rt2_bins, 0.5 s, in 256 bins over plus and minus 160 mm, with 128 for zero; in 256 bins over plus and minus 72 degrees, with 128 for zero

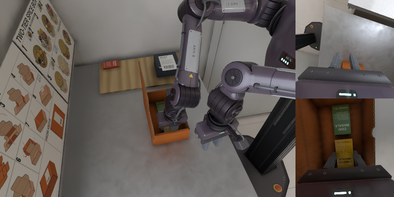R 513 -151 893, -7 -25 -97, -97 24 0, 53. L 477 51 1032, 0 0 -100, 100 -9 0, 30. Base. Camera 774 286 1653, -24 -61 -75, -91 42 -5

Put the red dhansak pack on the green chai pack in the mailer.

0 129 127 128 128 128 128 92 128 128 128 128 128 128 185 128 128 128
